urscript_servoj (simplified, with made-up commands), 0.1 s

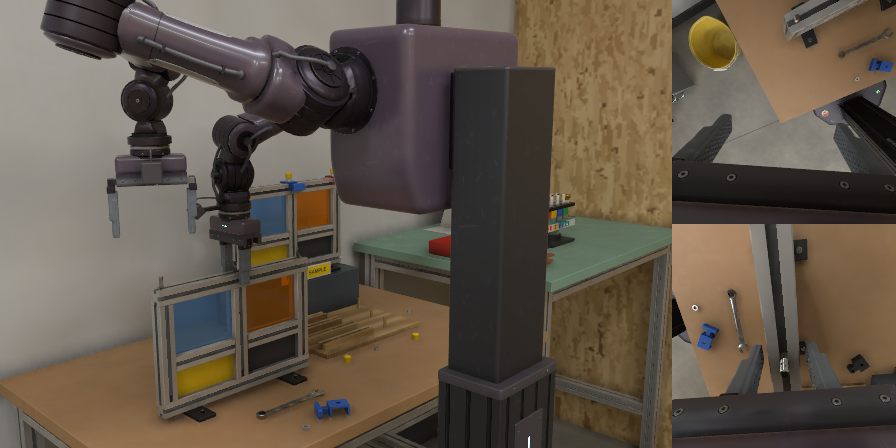R joints 96 -3 -114 78 -66 11 -98, 461 66 969, 0 0 -100, 100 0 0, 44. L joints 147 68 -140 130 -82 16 -66, 362 306 1116, 0 0 -100, -50 -87 0, 110. Torso joints 838. Base. Camera -680 927 1344, 69 -70 -19, -71 -70 -1
right: servoj([1.6687, -0.0582, -1.9978, 1.3579, -1.1589, 0.1853, -1.7068])
right: rq_move(153)
left: servoj([2.5614, 1.1950, -2.4506, 2.2628, -1.4275, 0.2859, -1.1583])
left: rq_move(0)
set_torso([0.838])
set_base([0.000, 0.000, 0.0000])

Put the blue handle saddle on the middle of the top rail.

right: servoj([1.7050, -0.0401, -1.9659, 1.3847, -1.1863, 0.2102, -1.6932])
right: rq_move(65)
left: servoj([2.5622, 1.1955, -2.4503, 2.2641, -1.4283, 0.2861, -1.1575])
